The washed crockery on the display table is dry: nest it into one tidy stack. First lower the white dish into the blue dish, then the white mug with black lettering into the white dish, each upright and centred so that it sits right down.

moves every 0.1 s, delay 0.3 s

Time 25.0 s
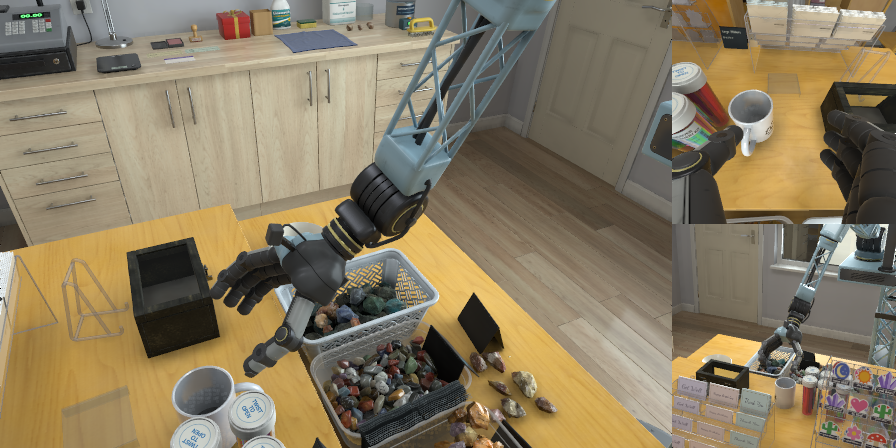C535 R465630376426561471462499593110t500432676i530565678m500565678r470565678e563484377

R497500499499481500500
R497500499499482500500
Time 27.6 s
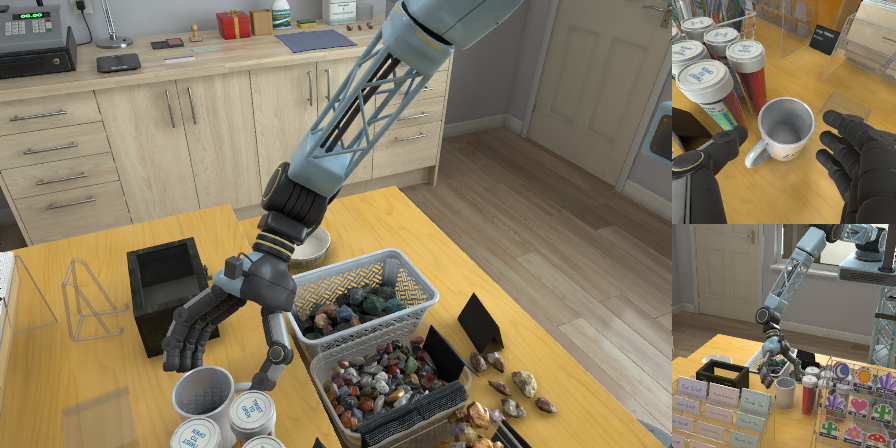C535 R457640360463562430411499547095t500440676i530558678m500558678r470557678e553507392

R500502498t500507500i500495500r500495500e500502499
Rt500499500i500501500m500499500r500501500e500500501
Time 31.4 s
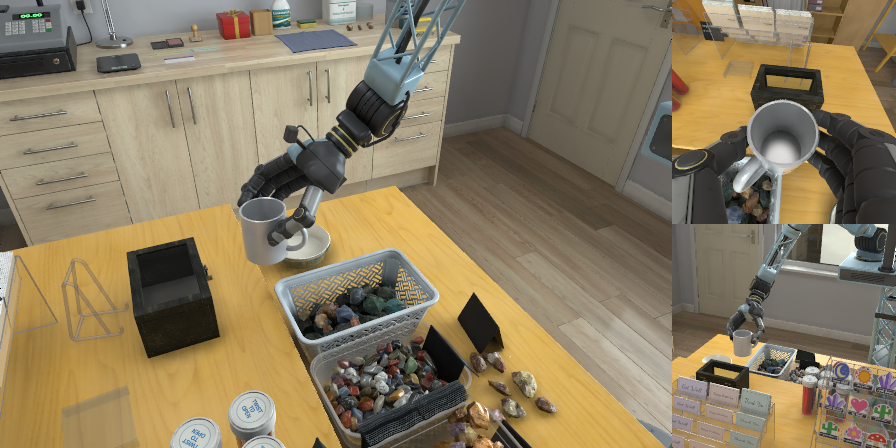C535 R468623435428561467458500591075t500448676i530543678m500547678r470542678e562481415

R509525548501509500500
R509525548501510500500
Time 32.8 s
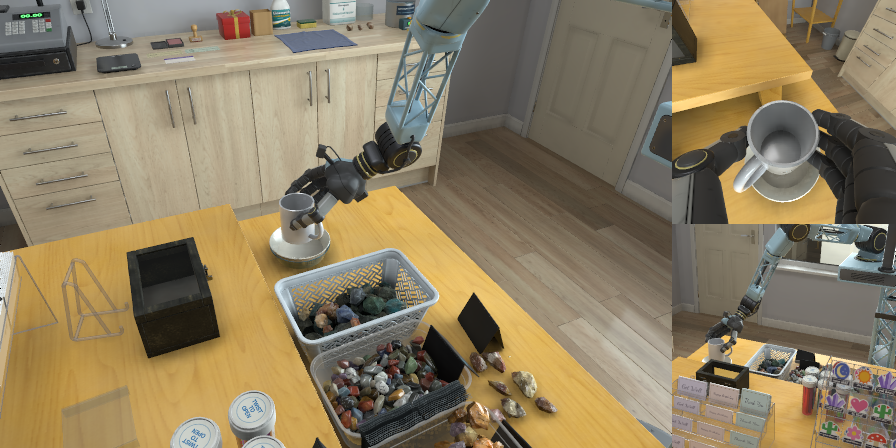C535 R479656492421562503503500600075t500448676i530543678m500547678r470542678e556511440

hold
R500499499
R500499498
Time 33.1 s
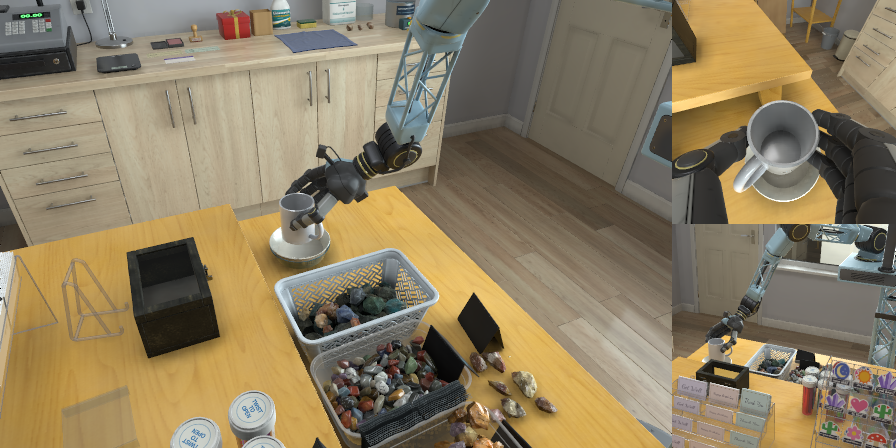C535 R479656491421562503503499600075t500448676i530543678m500547678r470542678e556511440

hold
hold
R501498500
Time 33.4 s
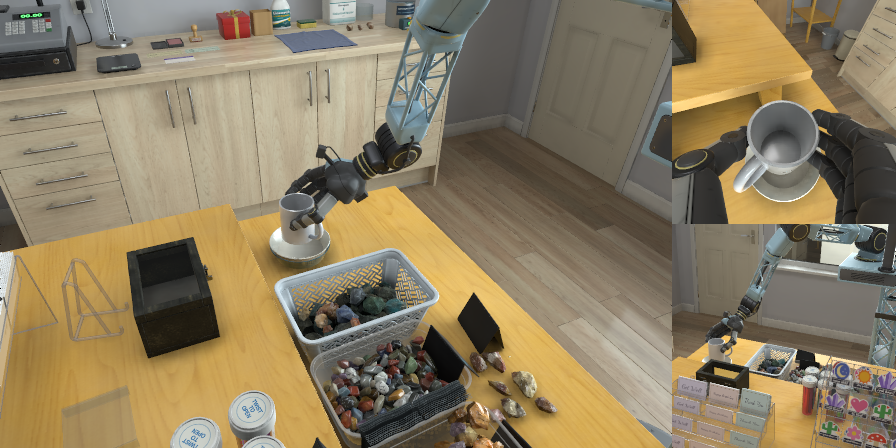C535 R479656491421562503503499600075t500448676i530543678m500547678r470542678e556511440

hold
R500502502
R500509505501500499500
R500515507
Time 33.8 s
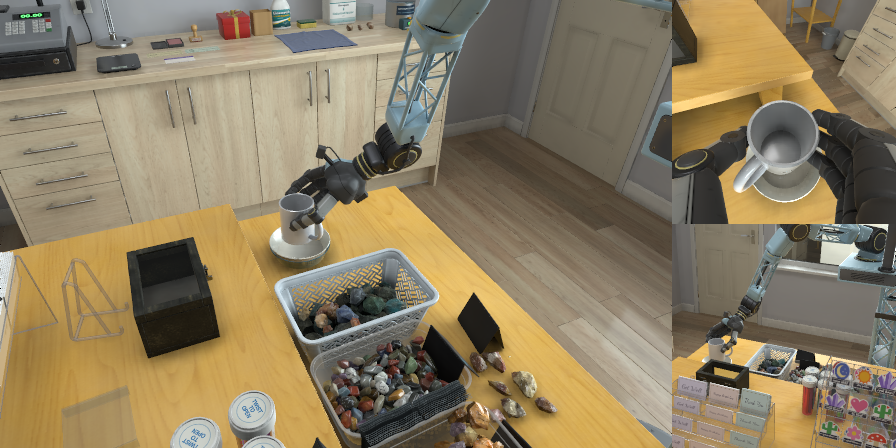C535 R479656491421562503503499600075t500448676i530543678m500547678r470542678e556511440

R500517506501500500500
R500517503501500500500
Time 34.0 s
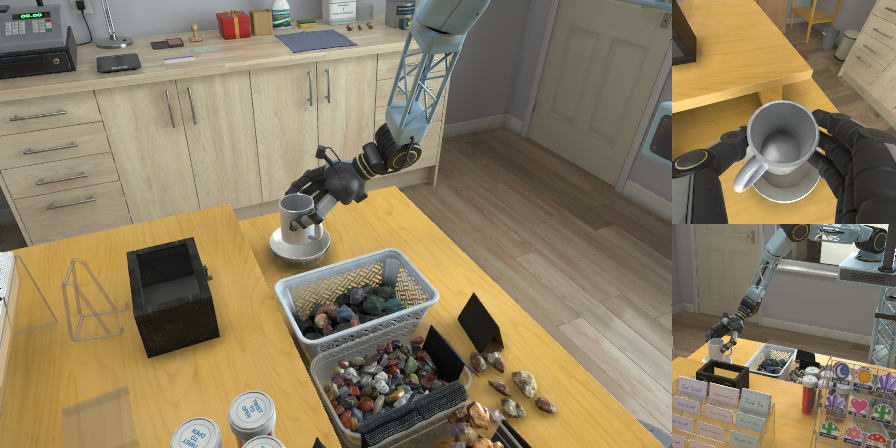C535 R478656491421562503503499600075t500448676i530543678m500547678r470542678e556512440

R501517501
R500514500t500512499i500494499m500494499r500494499
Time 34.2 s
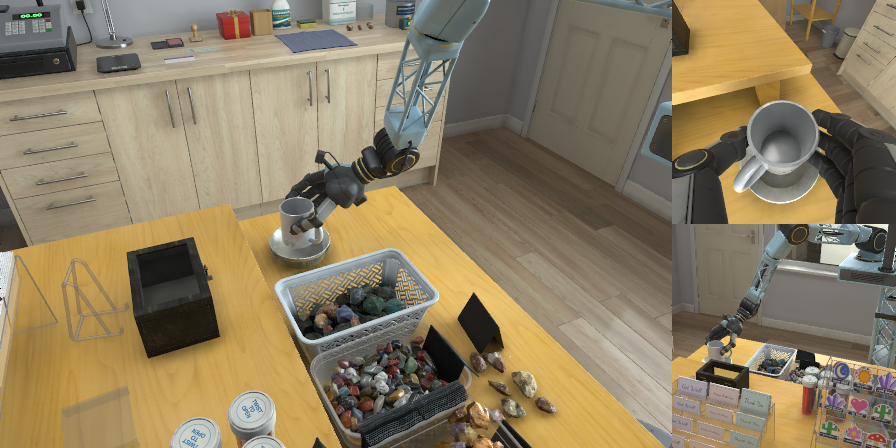C535 R478661493422562504503498600075t500448676i530543678m500547678r470542678e555515441

R502510500t500501500i500499500m500499500r500499500
R501504500t500499500i500501500m500501500r500501500
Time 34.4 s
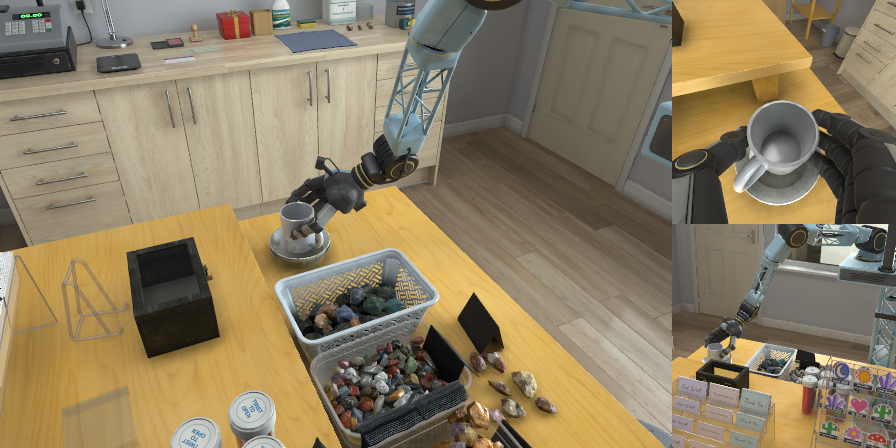C535 R478665493422562504503498600075t500448676i530543678m500547678r470542678e555519441

R501503500
Rt500499500i500501500m500501500r500501500
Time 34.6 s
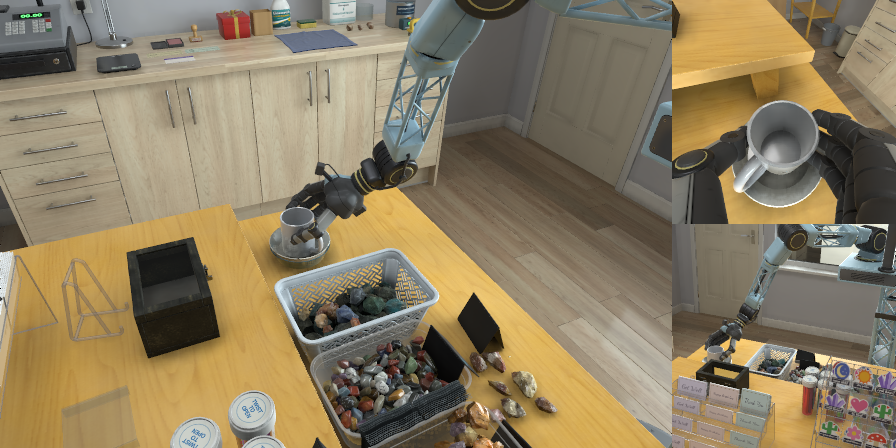C535 R478667493422563504503498600076t500448676i530543678m500547678r470543678e555522442

Ri500501500m500501500r500501500
Rt500496500i500506500m500506500r500506500
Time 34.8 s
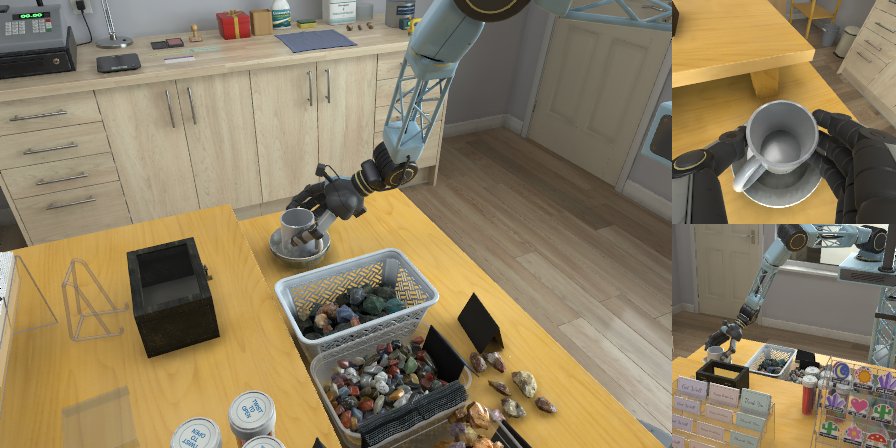C535 R478668493422562504503497600079t500446676i530544678m500548678r470544678e555523442

Rt500492500i500512500m500508500r500512500
Rt500489500i500514500m500511500r500515500
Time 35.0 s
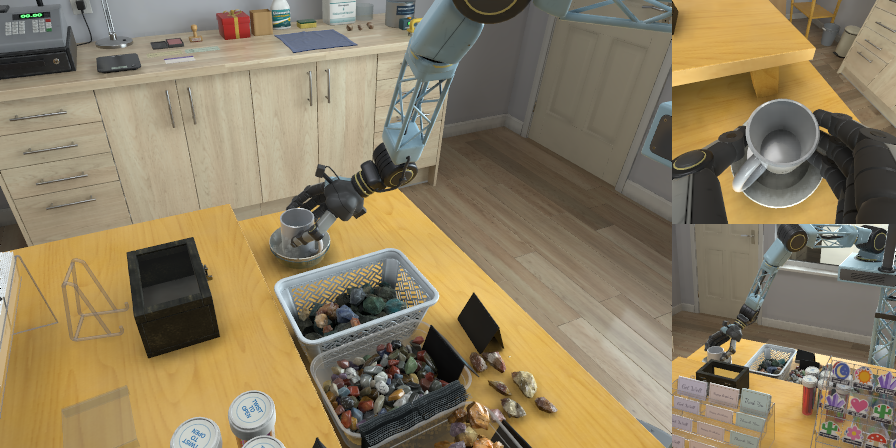C535 R478669493422562504503498600080t500445676i530545678m500548678r470544678e555523442

Rt500489500i500514500m500511500r500514500
Rt500493500
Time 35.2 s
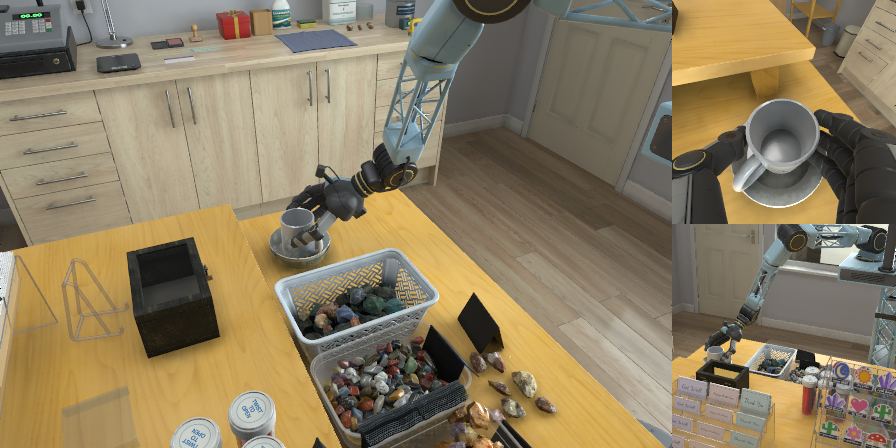C535 R478669493422562504503498600084t500444676i530548678m500551678r470547678e555523442

Rt500498500r500508500
R502499501t500503500i500499500m500499500r500505500
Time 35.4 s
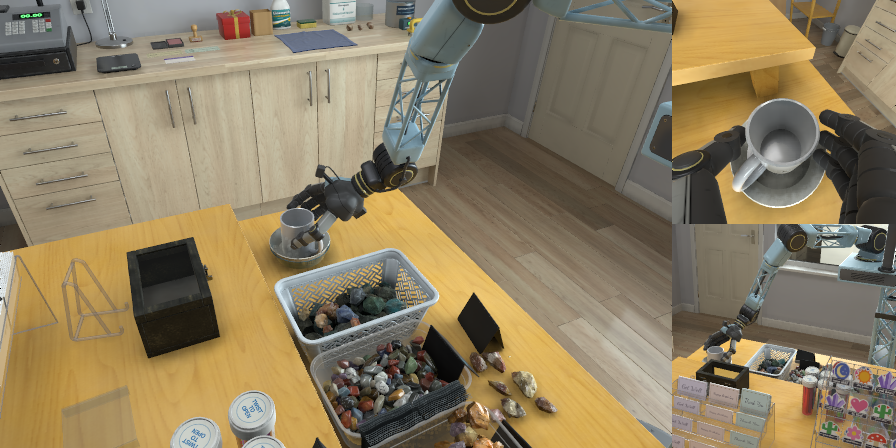C535 R478669493422562504503498600097t500437676i530557678m500557678r470556678e555523442

R507494501t500499500i500502500m500502500r500509500
R514487501t500495500i500505500m500505500r500513499
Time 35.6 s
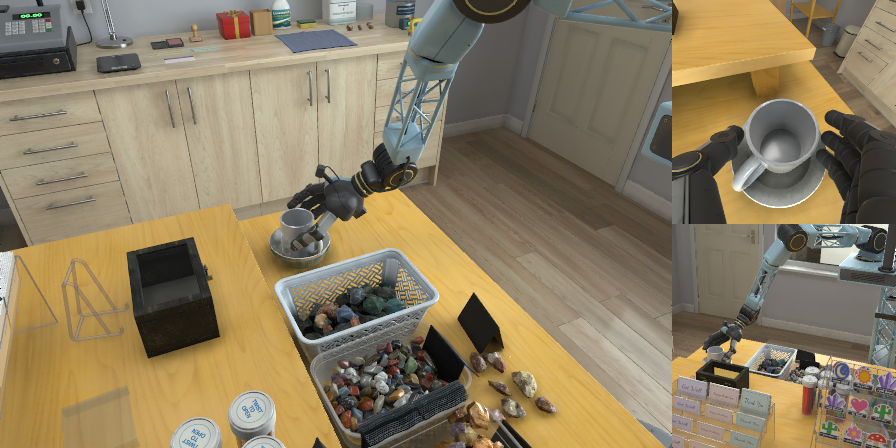C535 R478669493422562504503498600106t500433676i530563678m500563678r470559678e555523442

R519480500t500491500i500509500m500509500r500515499
R521476499t500492500i500509500m500509500r500507500e502476495
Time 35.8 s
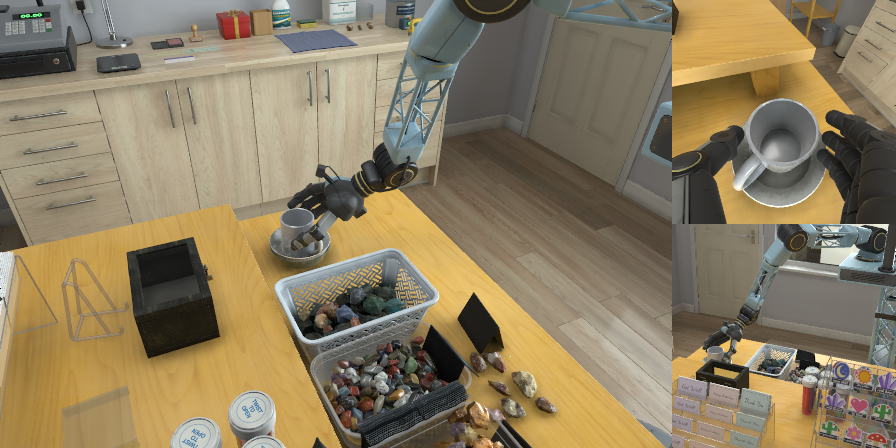C535 R479668493422562504503497600105t500434676i530563678m500563678r470561678e555523442

R521474498r500502500
R521472499r500498500
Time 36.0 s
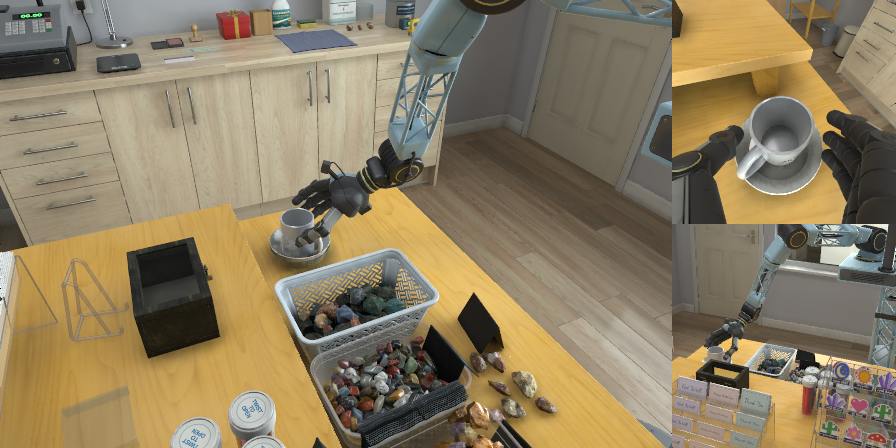C535 R482665494422562504504497600110t500432676i530566678m500566678r470569678e555520442

R521466500
R522462500
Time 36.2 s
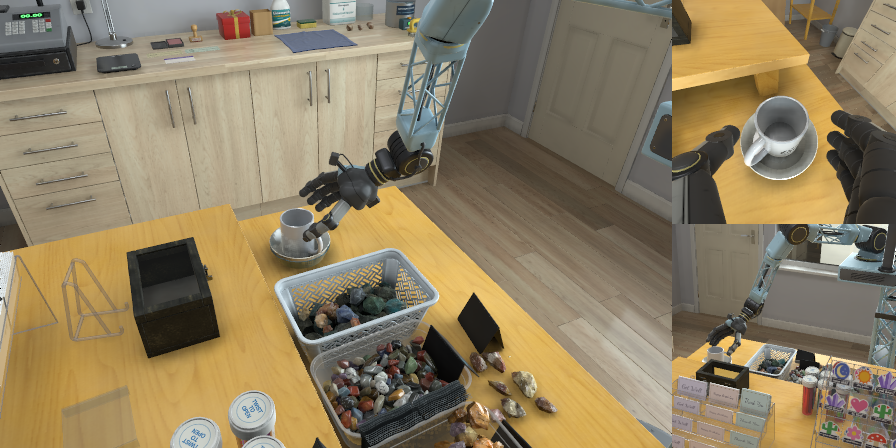C535 R487660493422562504504497600121t500427676i530572678m500571678r470575678e556515441

R519463499
R516468499
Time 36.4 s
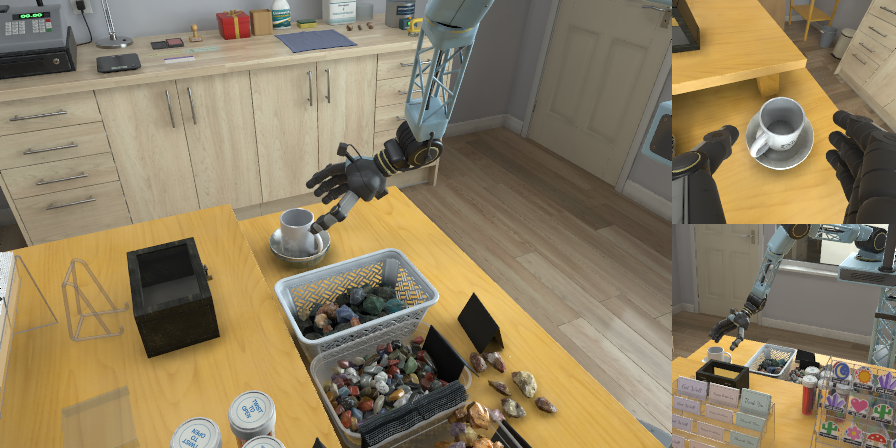C535 R492653493422562505504497600123t500426676i530573678m500573678r470573678e556509440

R511476499
R507484500
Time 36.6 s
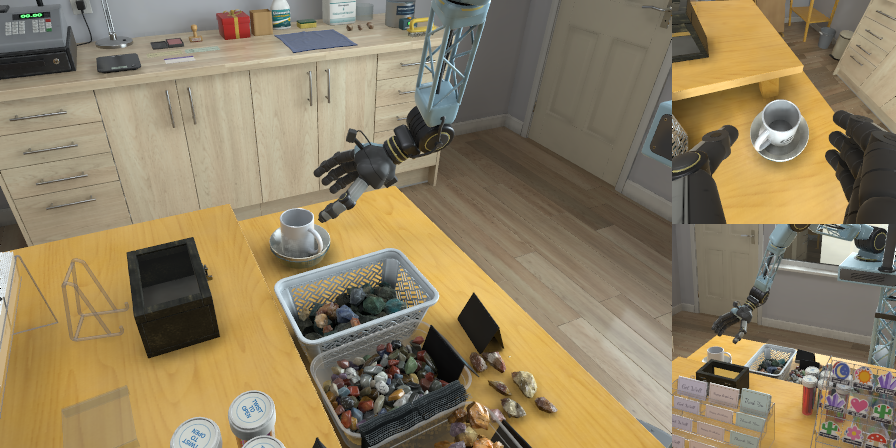C535 R495647493422562505504497600124t500426676i530573678m500573678r470573678e558500440

R503493500
R501498500
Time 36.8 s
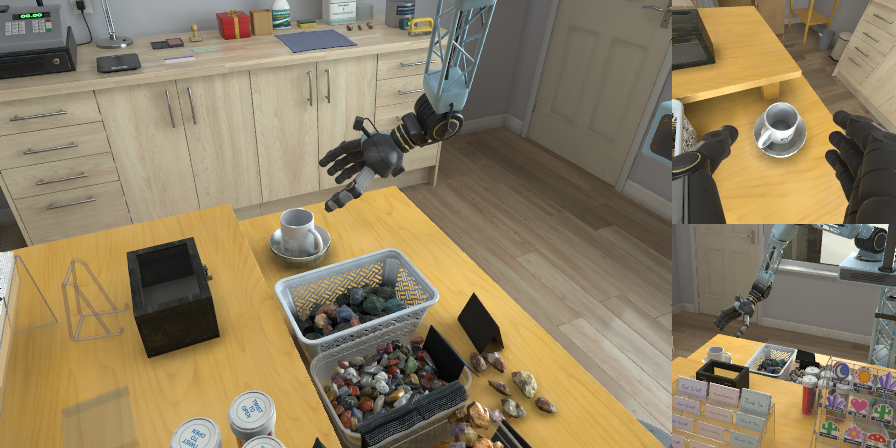C535 R500639492422562505504497600124t500425676i530573678m500573678r470573678e561493439

hold
hold
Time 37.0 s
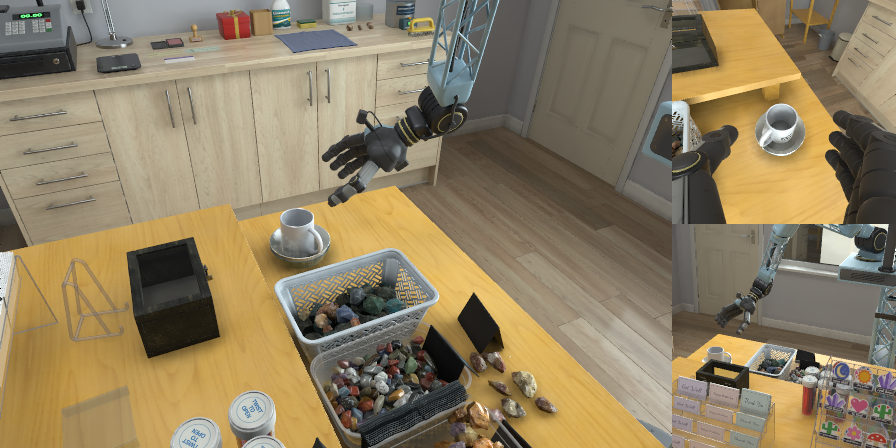C535 R501636492422562504504498600124t500425676i530573678m500573678r470573678e562490439

hold
hold
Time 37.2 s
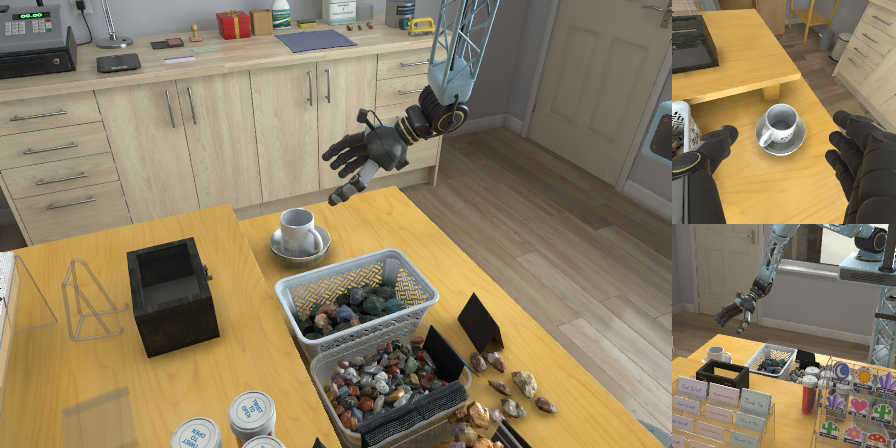C535 R501636492422562504504498600124t500425676i530573678m500573678r470573678e562489439

hold
hold
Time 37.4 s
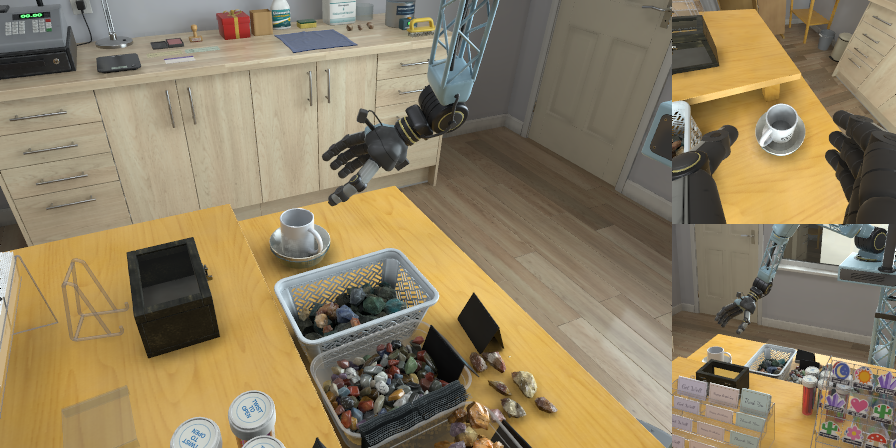C535 R501636492422562504504498600124t500425676i530573678m500573678r470573678e562489439

hold
hold
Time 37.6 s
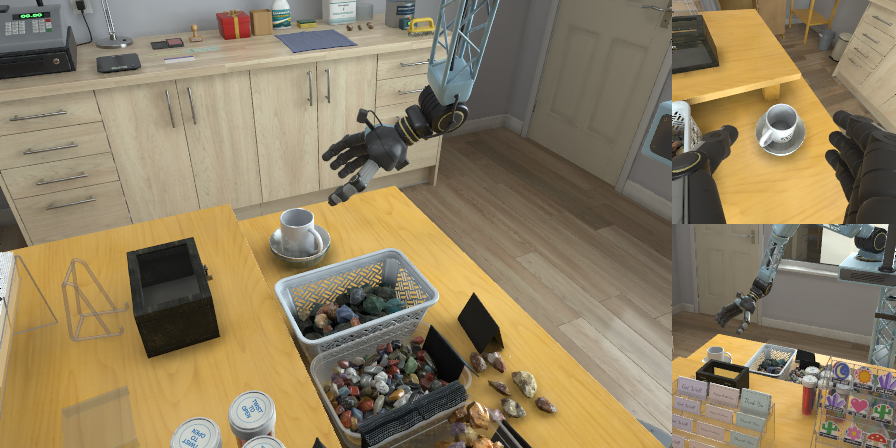C535 R501636492422562504503498600124t500425676i530573678m500573678r470573678e562489439

hold
hold
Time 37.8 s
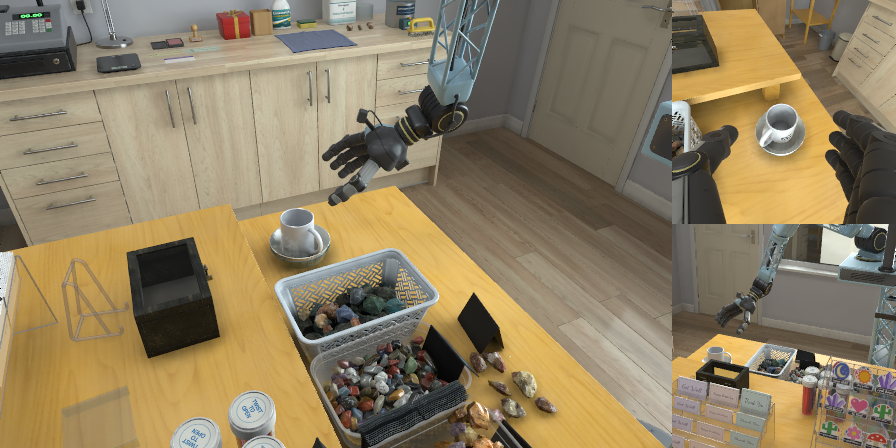C535 R501636492422562504503498600124t500425676i530573678m500573678r470573678e562489439

done
